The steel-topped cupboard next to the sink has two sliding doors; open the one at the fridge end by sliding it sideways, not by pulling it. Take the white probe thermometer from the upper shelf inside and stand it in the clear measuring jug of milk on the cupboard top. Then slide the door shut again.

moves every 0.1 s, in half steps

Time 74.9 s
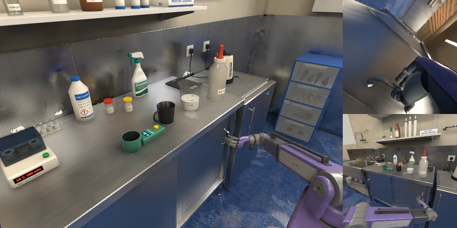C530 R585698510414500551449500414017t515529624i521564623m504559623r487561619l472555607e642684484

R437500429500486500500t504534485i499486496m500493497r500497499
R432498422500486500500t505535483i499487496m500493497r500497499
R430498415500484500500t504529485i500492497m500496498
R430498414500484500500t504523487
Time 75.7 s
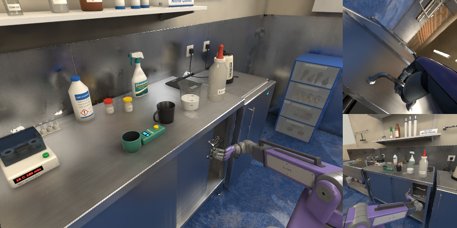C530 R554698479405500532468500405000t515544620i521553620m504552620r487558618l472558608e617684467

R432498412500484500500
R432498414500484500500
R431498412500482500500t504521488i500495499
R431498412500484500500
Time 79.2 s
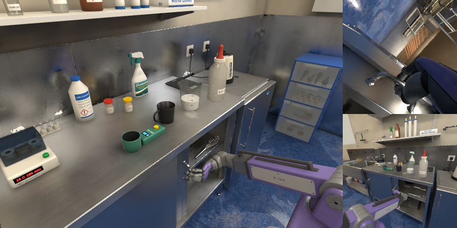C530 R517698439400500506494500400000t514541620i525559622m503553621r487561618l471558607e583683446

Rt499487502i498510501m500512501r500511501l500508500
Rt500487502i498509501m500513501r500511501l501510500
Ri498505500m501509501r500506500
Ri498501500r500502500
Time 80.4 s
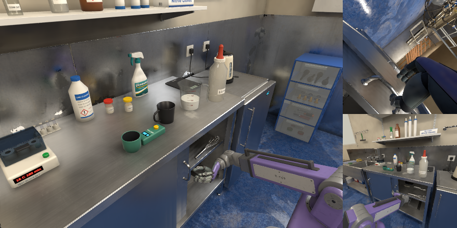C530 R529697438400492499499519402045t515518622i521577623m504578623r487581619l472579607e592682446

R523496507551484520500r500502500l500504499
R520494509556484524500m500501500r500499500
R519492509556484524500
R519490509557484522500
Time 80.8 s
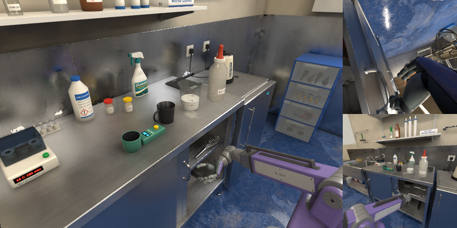C530 R534696439404480481504557418049t515516622i521580623m504580623r487581619l472582606e594678449

R518488510557482522500
R516486512555482521500
R516484512557482522500
R514482511557482522500
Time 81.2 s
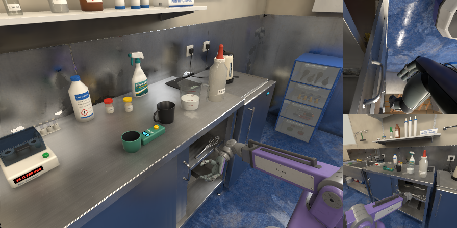C530 R537693441411478459502586449049t515516622i521580623m504580623r487581619l472582606e595671452

R513476513557482522500
R511470515557482522500
R509466514555482519500
R507464514551484518500
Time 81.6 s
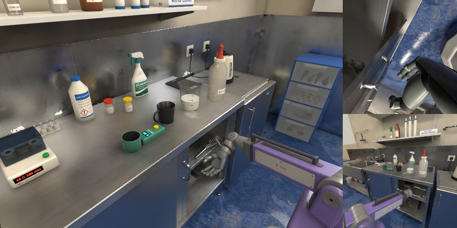C530 R540687443421487440493599487049t515516622i521580623m504580623r487581619l472582606e596661453

R505466514544486515500
R504472511535490510500
R503478507523492507500
R501488502511496505500
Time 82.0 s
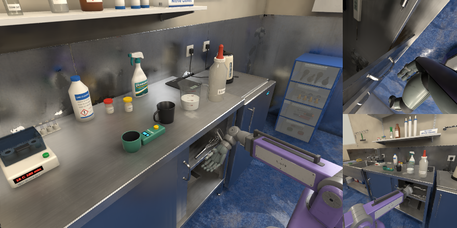C530 R541682445426496432486599510049t515516622i521580623m504580623r487581619l472582606e596653452

hold
hold
hold
R500506500e500508500
R500514500e500516500
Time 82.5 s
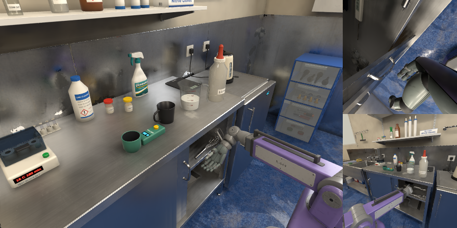C530 R540683445426496433486599510049t515516622i521580623m504580623r487581619l472582606e596653452

R502524500e500526500
R502532500e500536500
R500542500e500544500
R500550500e500550500
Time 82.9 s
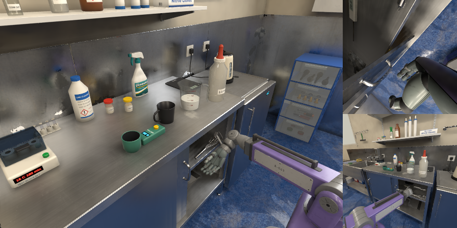C530 R540690445426496433486599510049t515516622i521580623m504580623r487581619l472582606e596661452

R502552500e500552500
R502550500e500550500
R500546500e500548500
R500544500e500546500
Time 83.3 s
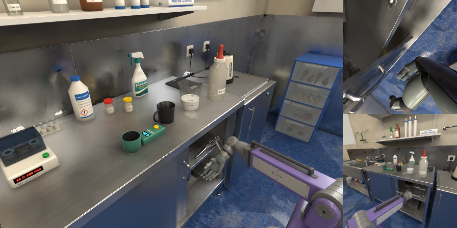C530 R541701445426496433486599510049t515516622i521580623m504580623r487581619l472582606e596671452

R500542500e500544500
R500546500e500546500
R502538499e500538500
R502534500e500538500
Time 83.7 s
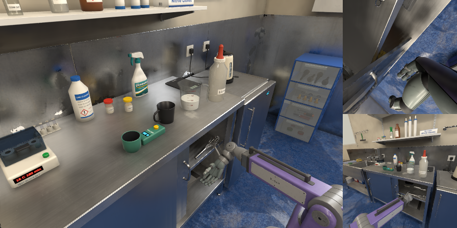C530 R540710445426496433486599510049t515516622i521580623m504580623r487581619l472582606e596681452

R500544500e500546500
R500548500e500548500
R500538500e500540500
R502536500e500538500
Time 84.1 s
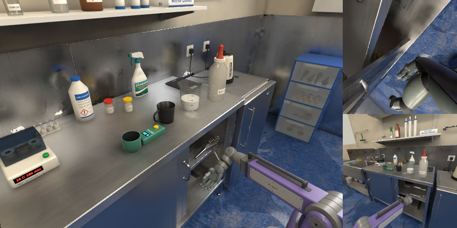C530 R540719445426496433486599510049t515516622i521580623m504580623r487581619l472582606e596690452

R502540500e500542500
R500544500e500546500
R500548500e499550498
R500544498e500546500
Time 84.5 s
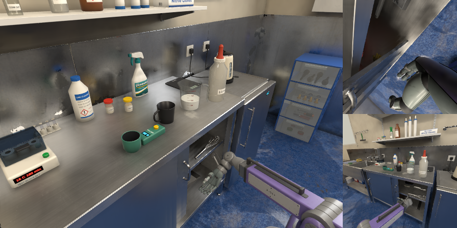C530 R540729445426496433486599510049t515516622i521580623m504580623r487581619l472582606e596699452

R502542500e500544500
R500542500e500544500
R500542500e500544500
R500534500e500538500
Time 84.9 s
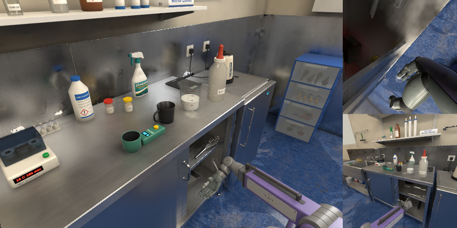C530 R540738445426496433486599510049t515516622i521580623m504580623r487581619l472582606e596709452

R502526500e500528500
R502514500e500516500
R500506500
hold
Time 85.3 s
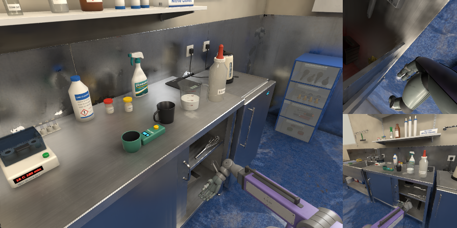C530 R541742445426496433486599510049t515516622i521580623m504580623r487581619l472582606e596713452

hold
hold
R501480506516496504500
R497456512531490507500
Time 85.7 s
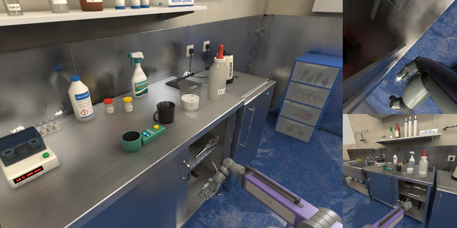C530 R540739446428500431484597517049t515516622i521580623m504580623r487581619l472582606e596711452

R496438518543486508500
R493426523551484510500
R490420524555482511500
R488416526557482510500
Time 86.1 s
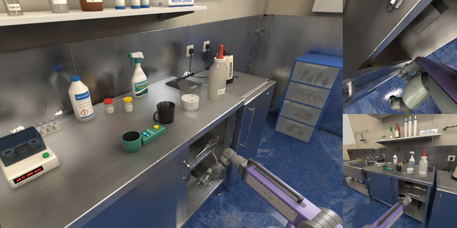C530 R539725451436524427475583549049t515516622i521580623m504580623r487581619l472582606e594695451

R485418529557484510500
R482418531557484511500
R477424536557484511500
R472432539557484510500
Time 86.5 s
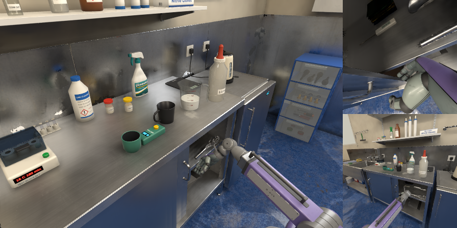C530 R535709458443550435462554575049t515516622i521580623m504580623r487581619l472582606e591678449

R465444543558484508500
R459452550560484508500
R454466557558484508500
R450480562558484506500
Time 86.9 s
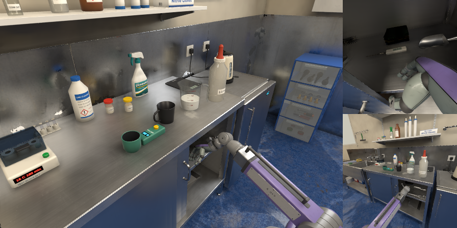C530 R526701471448572455450517585049t515516622i521580623m504580623r487581619l472582606e585669450

R443492567559482504500
R440498572558484499500
R438504572554486496500
R437506565550486496500
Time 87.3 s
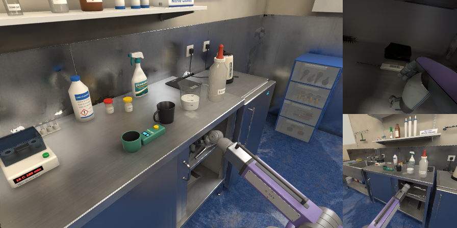C530 R514701486453587482440484578049t515516622i521580623m504580623r487581619l472582606e573669456

R439504559547488493500
R438500553545490490500
R438500545540490489500
R438502537534490487500
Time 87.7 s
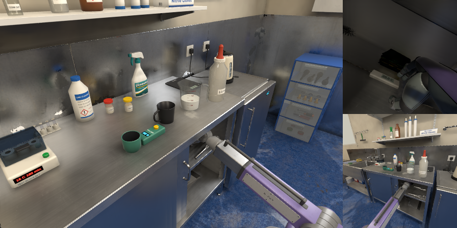C530 R501701498462592506431467565049t515516622i521580623m504580623r487581619l472582606e560670461

R440506529522494487500
R444508520511496486500
R450512511501498486500
R459514507493498486500
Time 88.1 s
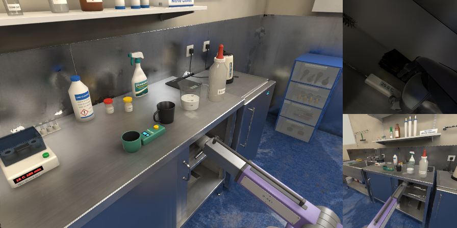C530 R490703502472595510426471561049t515516622i521580623m504580623r487581619l472582606e546669465

R470510503492500490500
R479506501494500492500
R490502500
R498500500498500500500
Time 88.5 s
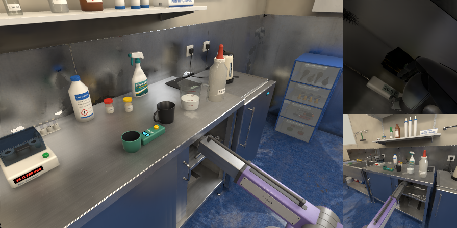C530 R486705502476597506424478562049t515516622i521580623m504580623r487581619l472582606e539668468

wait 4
R502496500
hold
hold
R502496499
hold
hold
R500500500498500500500
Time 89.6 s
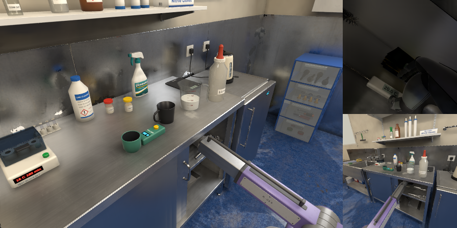C530 R486705502476597506425478562049t515516622i521580623m504580623r487581619l472582606e539668468

R500504502497500497500
R500508502495500495500
R500508502495500495500
R498508500495500495500
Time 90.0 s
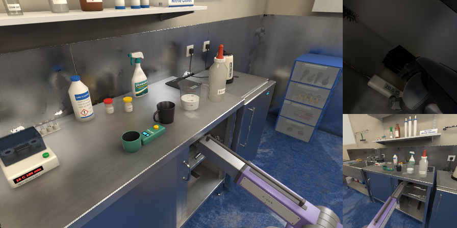C530 R486707503479598503424482562049t515516622i521580623m504580623r487581619l472582606e538668470

R498508501495500495500
R498508501496500493500
R500508502496500493500
R498508500495500495500
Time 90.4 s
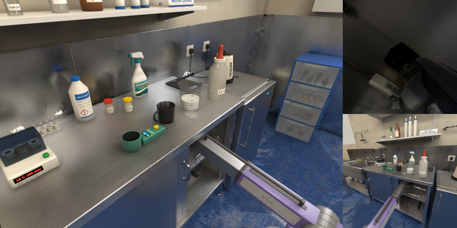C530 R485709503484599499423488563049t515516622i521580623m504580623r487581619l472582606e535668471

R498508500495500495500
R498508500495500495500
R500508500495500495500
R500508500495500495500
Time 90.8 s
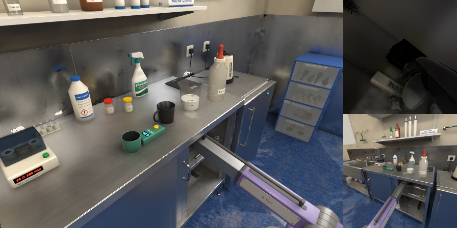C530 R485711503488599496423493563049t515516622i521580623m504580623r487581619l472582606e533668473

R500508502495500495500
R502508500495498495500
R502508500495498495500
R500508500495500497500
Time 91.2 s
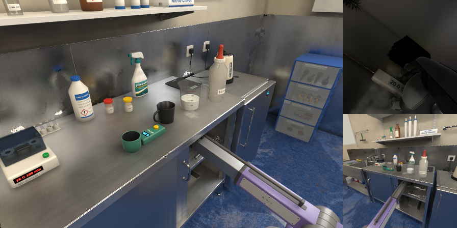C530 R485714503492599492422499563049t515516622i521580623m504580623r487581619l472582606e531669475

R500508500
R502508500
R502508500
R502496500
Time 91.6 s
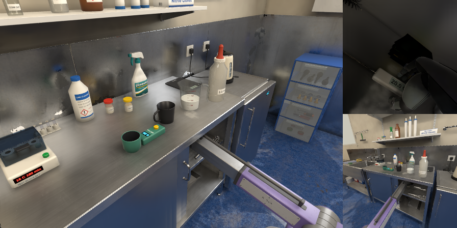C530 R485715503492599491422499563049t515516622i521580623m504579622r487581619l472582606e531670476

hold
hold
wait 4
Rt500501500i500498500m500499500r500498500l500498500
R502496500t500504500i500494500m500495500r500495500l500495501
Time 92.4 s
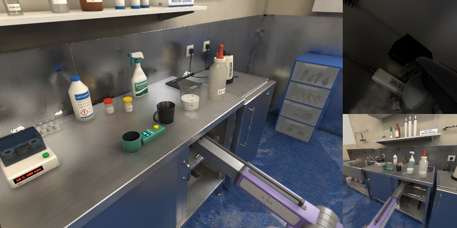C530 R485715503492599491422500563049t515516622i521579623m504580623r487580619l472581607e531669476

Rt500507500i500491500m500492500r500492500l500492501
Rt500510500i500489500m500490500r500490500l500491501
Rt500508500i500491500m500490500r500490500
Rt500508500i500497500m500495500r500495500l500494500
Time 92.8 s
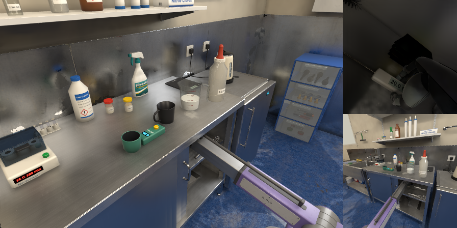C530 R485715503492599491422500563030t515524622i521568623m504569623r487569619l472572608e531669476

Rt500499500i500501500m500501500r500496500l500495500
Rt501508497i500496499m500499499r500499500l500495500
Rt502517494i500490498m500496498r500498499
Rt502523492i500487497m500493498r500496499l500499500
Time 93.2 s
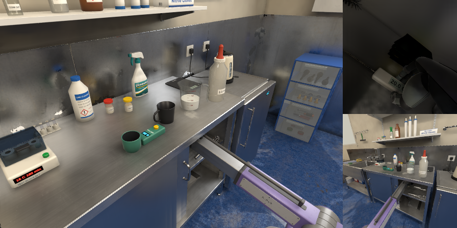C530 R485715503492599491422500563028t515525621i521568623m504568622r487568620l472566608e531669476

Rt502521493
Rt501521493i499486497m500493498l500499500
Rr501496499
hold
